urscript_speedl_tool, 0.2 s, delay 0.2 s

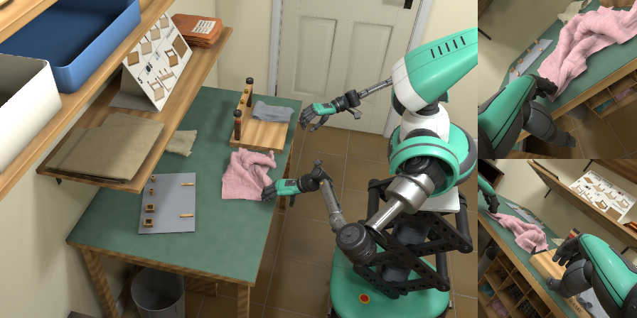R 297 1192 1501, -55 81 -17, -78 -58 -24, 30, tips 15 24 124, 21 69 125, 4 69 125, -13 69 122, -28 71 109. L 157 1284 1177, -21 98 5, 94 22 -25, 92, tips 15 7 124, 21 -101 125, 4 -101 125, -12 -101 121, -28 -99 105. Base. Camera 1286, 0 67 74, 100 0 0

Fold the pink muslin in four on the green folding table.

speedl(in_tool([0.000, 0.000, 0.000, 0.00, 0.00, 0.00]), a=5) # right
rq_move(175) # right
set_thumb([0.000, 0.000, 0.000]) # right
set_index([0.000, 0.000, 0.000]) # right
set_middle([0.000, 0.000, 0.000]) # right
set_ring([0.000, 0.000, 0.000]) # right
set_little([0.000, 0.000, 0.000]) # right
speedl(in_tool([-0.016, 0.044, -0.010, 0.00, 0.00, 0.00]), a=5) # left
rq_move(14) # left
set_thumb([0.000, 0.000, 0.000]) # left
set_index([0.000, 0.000, 0.000]) # left
set_middle([0.001, 0.005, -0.001]) # left
set_ring([0.000, 0.000, 0.000]) # left
set_little([0.000, 0.000, 0.000]) # left
set_base([0.000, 0.000, 0.00])
